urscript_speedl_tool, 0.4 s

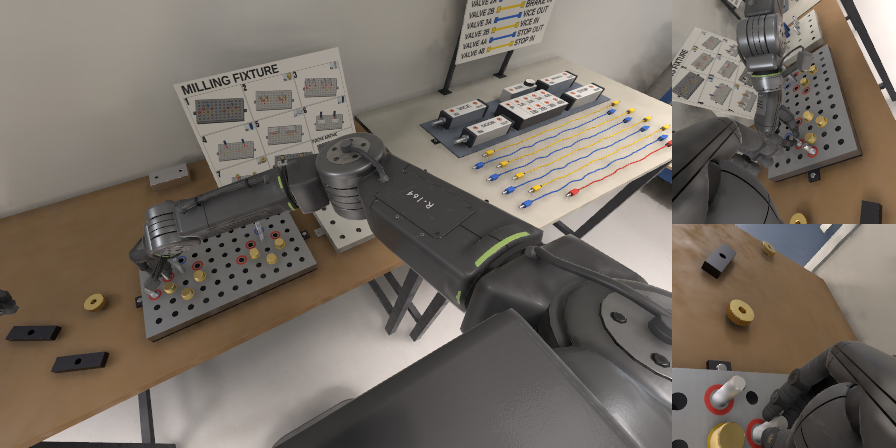R -355 529 285, -5 100 2, -96 -5 27, 3, tips 12 30 104, 20 45 105, 5 47 105, -8 36 47, -18 35 43. L -468 372 109, 0 100 0, -62 0 -78, 81, tips 13 10 103, 18 -89 104, 3 -90 105, -11 -90 102, -24 -88 86. Base. Camera 582, 0 79 61, 100 0 0

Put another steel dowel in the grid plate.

speedl(in_tool([0.001, 0.001, -0.002, 0.00, 0.00, 0.00]), a=5) # right
rq_move(245) # right
set_thumb([0.001, -0.033, 0.010]) # right
set_index([0.005, 0.014, 0.005]) # right
set_middle([0.001, 0.019, 0.009]) # right
set_ring([0.000, 0.000, 0.000]) # right
set_little([0.000, 0.000, 0.000]) # right
speedl(in_tool([0.000, 0.000, 0.000, 0.00, 0.00, 0.00]), a=5) # left
rq_move(0) # left
set_thumb([0.000, 0.000, 0.000]) # left
set_index([0.000, 0.000, 0.000]) # left
set_middle([0.000, 0.000, 0.000]) # left
set_ring([0.000, 0.000, 0.000]) # left
set_little([0.000, 0.000, 0.000]) # left
set_base([0.000, 0.000, 0.000])
